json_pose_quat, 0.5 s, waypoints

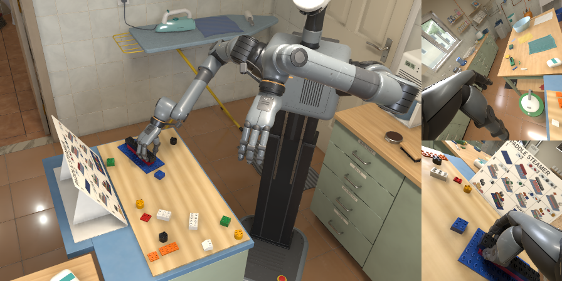R 250 -537 61, 2 1 -100, 90 -44 1, 25, tips 17 24 123, 25 66 125, 6 66 125, -14 43 56. L 592 -44 538, 0 0 -100, -100 0 0, 96, tips 17 13 122, 29 -106 123, 6 -107 125, -18 -107 121. Camera 1415 114 1191, -75 -25 -62, -35 93 5
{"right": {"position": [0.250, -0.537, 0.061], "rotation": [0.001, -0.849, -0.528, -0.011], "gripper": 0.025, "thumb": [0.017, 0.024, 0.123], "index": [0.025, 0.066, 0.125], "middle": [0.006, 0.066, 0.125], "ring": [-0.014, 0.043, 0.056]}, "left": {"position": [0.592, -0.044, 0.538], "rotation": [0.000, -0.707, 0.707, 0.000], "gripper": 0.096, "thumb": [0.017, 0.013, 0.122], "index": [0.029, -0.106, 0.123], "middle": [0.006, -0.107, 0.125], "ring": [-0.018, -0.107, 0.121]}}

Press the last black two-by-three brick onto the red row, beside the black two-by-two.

{"right": {"position": [0.249, -0.538, 0.054], "gripper": 0.010, "thumb": [0.021, 0.056, 0.111], "index": [0.024, 0.049, 0.120], "middle": [0.006, 0.050, 0.119], "ring": [-0.013, 0.043, 0.056]}, "left": {"rotation": [0.000, -0.708, 0.707, 0.000]}}
